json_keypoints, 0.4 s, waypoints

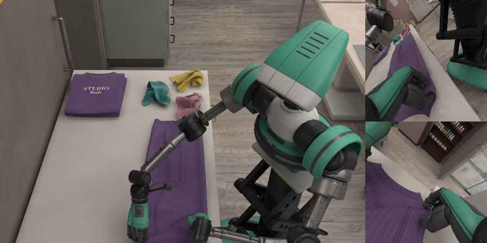R 605 -61 818, 1 -1 -100, 50 87 -1, 29, tips 15 24 125, 21 68 125, 4 68 126, -13 68 122, -28 70 109. L 421 50 818, 0 -1 -100, 50 87 0, 28, tips 15 -25 124, 21 -68 126, 4 -68 125, -13 -68 122, -27 -73 110. Base. Camera 918 738 2139, -38 -64 -67, -86 50 1
{"right": {"points": [604.3, -59.8, 937.6, 593.0, -82.3, 817.8, 617.5, -39.8, 817.5], "thumb": [14.7, 24.0, 124.8], "index": [21.2, 68.1, 125.4], "middle": [4.4, 68.0, 125.6], "ring": [-12.7, 68.5, 121.8], "little": [-27.9, 69.9, 108.9]}, "left": {"points": [420.8, 50.8, 937.8, 432.9, 70.7, 817.7, 409.1, 29.3, 817.9], "thumb": [15.3, -25.4, 124.4], "index": [20.7, -68.2, 125.9], "middle": [4.0, -68.1, 125.0], "ring": [-12.8, -68.3, 121.9], "little": [-27.5, -73.1, 109.6]}, "base": [0.0, 0.0, 0.000]}

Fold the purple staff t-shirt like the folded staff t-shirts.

{"right": {"points": [601.2, -65.9, 933.4, 593.9, -80.7, 813.5, 610.0, -52.9, 813.4], "thumb": [15.0, 33.0, 124.9], "index": [21.2, 60.1, 125.5], "middle": [4.4, 58.0, 125.7], "ring": [-12.7, 58.4, 121.8], "little": [-27.0, 61.6, 109.0]}, "left": {"points": [418.6, 45.6, 934.1, 427.5, 60.8, 814.1, 410.1, 30.5, 814.1], "thumb": [15.4, -31.6, 124.4], "index": [20.7, -59.9, 125.3], "middle": [4.0, -61.0, 124.8], "ring": [-12.8, -58.3, 122.0], "little": [-27.6, -65.2, 109.6]}, "base": [0.1, 0.1, 0.000]}
